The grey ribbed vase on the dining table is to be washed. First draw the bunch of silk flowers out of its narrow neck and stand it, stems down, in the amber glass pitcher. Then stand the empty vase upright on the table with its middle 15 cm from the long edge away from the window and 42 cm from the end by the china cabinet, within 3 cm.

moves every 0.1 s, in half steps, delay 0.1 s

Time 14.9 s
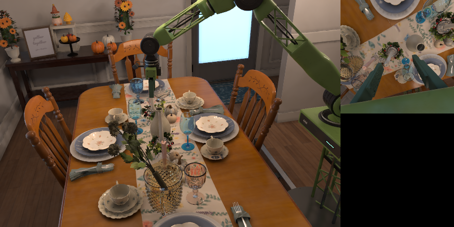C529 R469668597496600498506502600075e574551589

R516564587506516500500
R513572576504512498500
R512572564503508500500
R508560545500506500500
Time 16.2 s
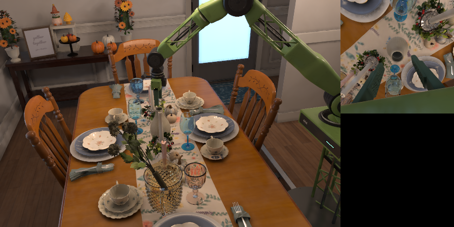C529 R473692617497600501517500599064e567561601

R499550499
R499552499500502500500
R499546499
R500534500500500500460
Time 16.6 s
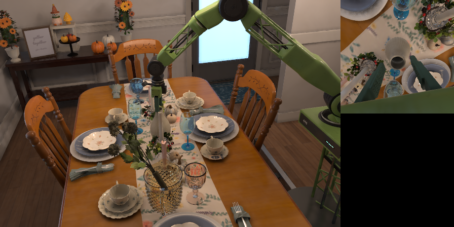C529 R473703617497600501518500598064e562566601

R500520500500500500460
R500510500500500500460
R500502500500500500460
R500500500500500500490
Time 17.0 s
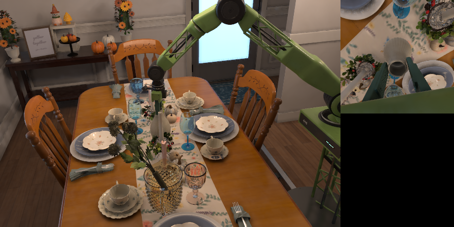C529 R473707617497600501518500598045e561568601

R500500500500500500490
R500500500500500500490
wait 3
R500484500
R500464500
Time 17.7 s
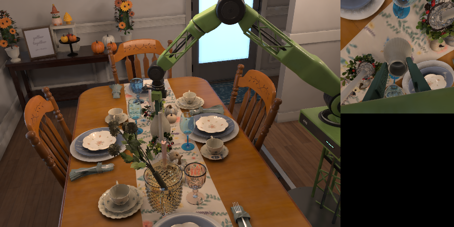C529 R473707617497600501518500598045e561567601

R501434499
R500410500
R500394500
R501390501
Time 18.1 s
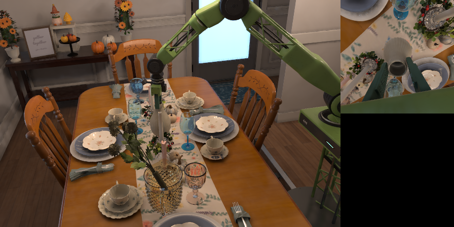C529 R473692617497600501518500598045e568559600

R500392500
R500392500
R503392497499498501500
R507392493
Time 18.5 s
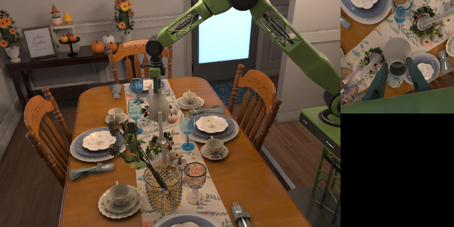C529 R473669617497600501518500598045e577550599

R523400480501498501500
R538414464501496501500
R554438449500494500500
R559464446500494500500
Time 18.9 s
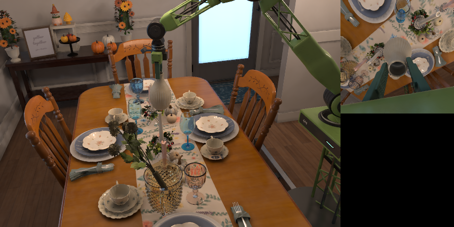C529 R479650611496600501515500599045e588539594

R548484455500494500500
R535492467
R516498485
hold
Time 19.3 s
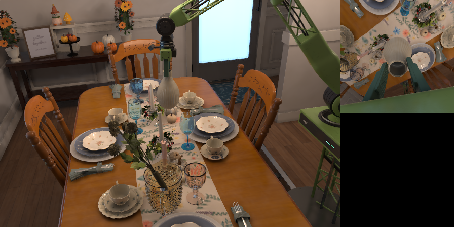C529 R489647602496600501512500599045e595534590

hold
R500498500
R503498497
R513496488500498500500
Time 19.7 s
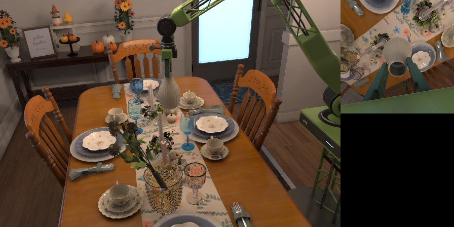C529 R489647602496600501512500599045e595534590

R528496474500496500500
R550496453500494500500
R567496437500492500500
R579494426499490499500
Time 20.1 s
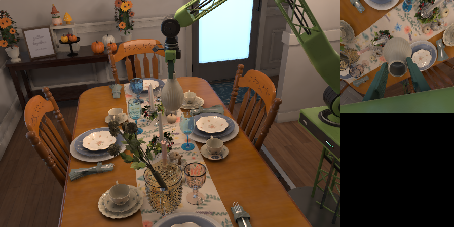C529 R496647595496600501508500600045e602529585

R583496424499488499500
R582498423500488500500
R583498422501488499500
R585502423500488497500
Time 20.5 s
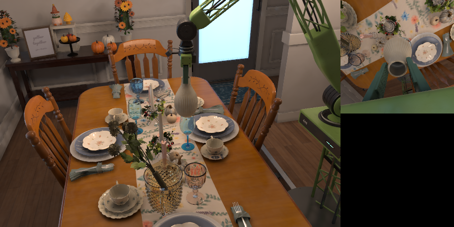C529 R516647577496600500499500600045e615521577

R582512423499486499500
R581518424500486500500
R581524424500486500500
R578534427499486499500
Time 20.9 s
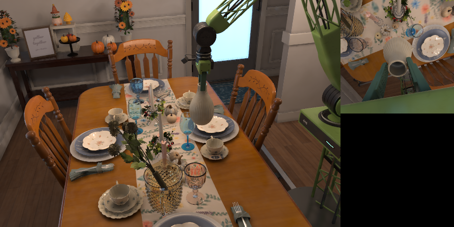C529 R531650562496600500490500599045e626516570

R575540430499486499500
R574546432501486499500
R573552433501484499500
R570556434500484497500
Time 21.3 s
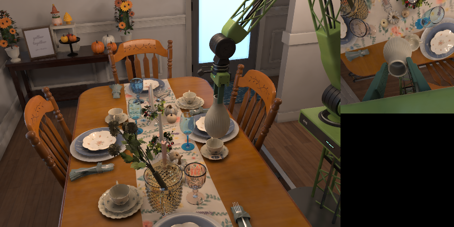C529 R547660547496600499479500598045e630515563

R570556434499484499500
R571556435500484500500
R571556435501482499500
R570556434500482497500
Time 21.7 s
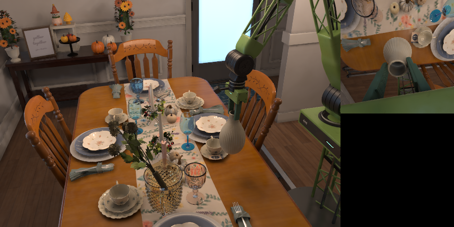C529 R562673533496600499468500595045e629517554

R568558435500482497500
R563562444500484500500
R550570453500486500500
R534578468500490497500
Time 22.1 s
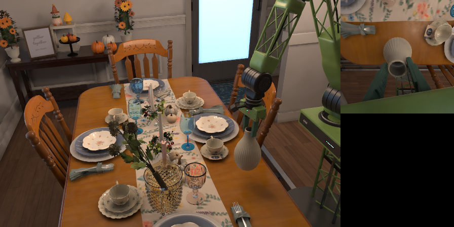C529 R576687520496600498456500590045e624521542

R522578482500494497500
R509564492
R504544498
R501532501
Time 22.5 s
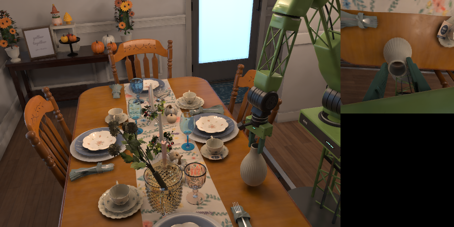C529 R580702516497600498452501588045e612530534

R499524501
R500512500
hold
hold
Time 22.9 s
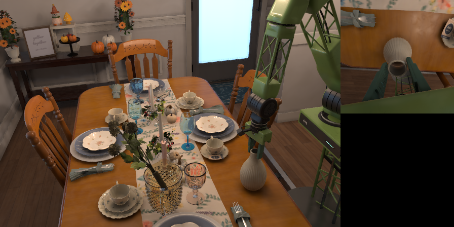C529 R580707516497600498452501588045e608532532

hold
R497500500501500501525
R497500500501500501540
R497488500500500500540
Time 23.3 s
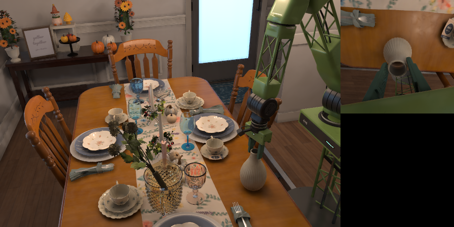C529 R579707516497600498452500588052e609532531

R499472501500500500540
R500450500500500500532
R501434499
R500420500
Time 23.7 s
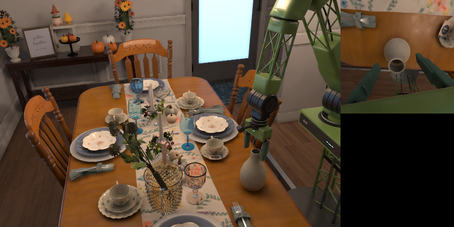C529 R579697516497600498452500588104e617526536

R500412500
R500416500
R503424500
R500444500
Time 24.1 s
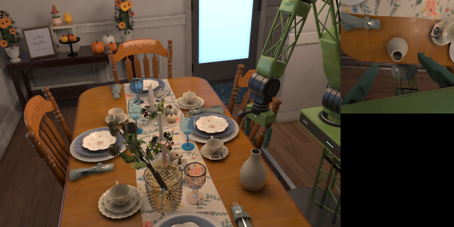C529 R579681516497600498452500588104e633517545

R500464500
R499484499
hold
R500500500
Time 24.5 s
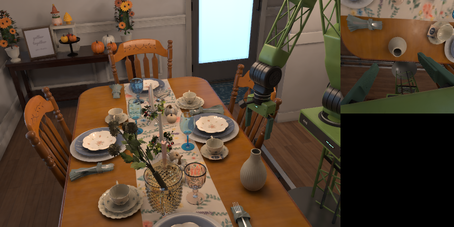C529 R579675516497600498452500588104e637515547

hold
hold
hold
hold
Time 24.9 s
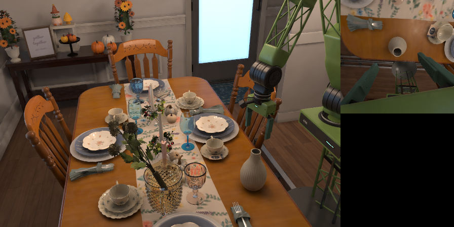C529 R579675516497600498452500588104e637515547

hold
hold
hold
hold
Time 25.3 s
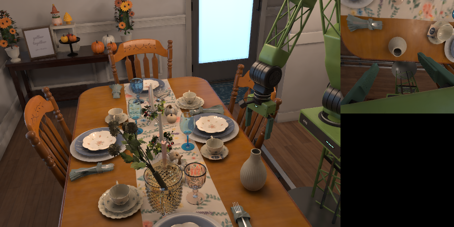C529 R579675516497600498452500588104e637515547

done
